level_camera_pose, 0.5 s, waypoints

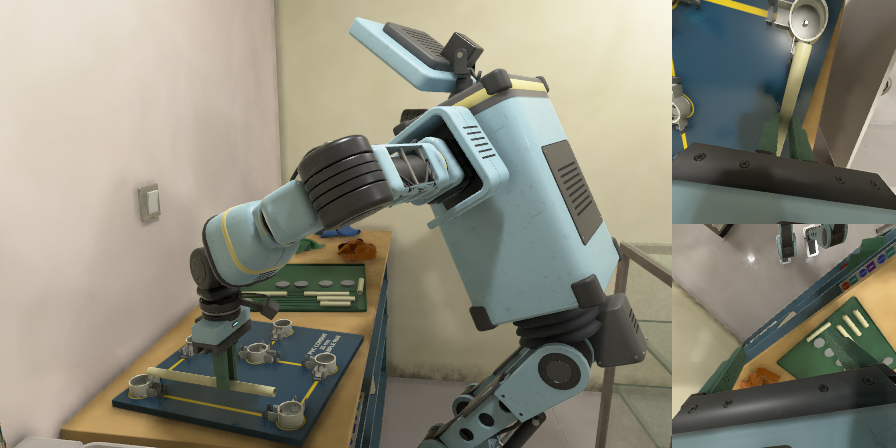R 223 243 1379, 0 100 0, -58 0 -82, 110. L -197 453 755, 0 100 -2, -32 -1 -95, 15. Base. Camera 1249, 0 23 97, 100 2 0
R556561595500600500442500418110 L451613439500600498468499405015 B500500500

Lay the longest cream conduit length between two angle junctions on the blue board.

L452619438500600498468499405006
